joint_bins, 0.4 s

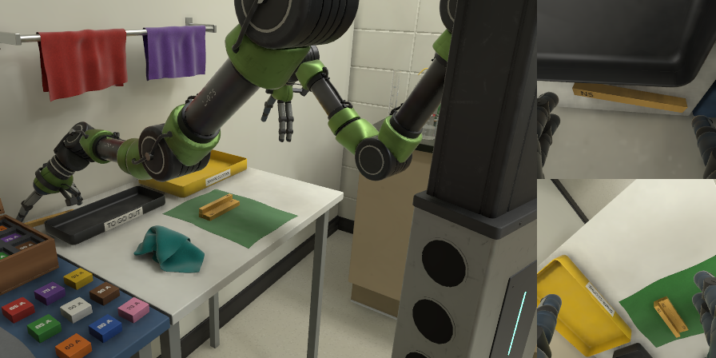R joints -5 21 110 -9 -83 -165, 642 -183 202, 16 6 -98, -97 20 -15, 126, tips 0 -75 146, 12 74 147, -12 74 147. L joints 11 40 46 -44 -62 -63, 792 425 41, 55 7 -83, -20 98 -5, 126, tips 0 75 145, 12 -74 146, -12 -74 146. Torso joints 660. Base. Camera -380 614 549, 74 -56 -37, -60 -80 2

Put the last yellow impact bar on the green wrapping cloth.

128 128 128 128 128 128 255 128 128 128 128 128 128 128 128 128 128 134 112 124 135 136 255 128 128 128 128 128 128 128 128 128 128 128 128 128
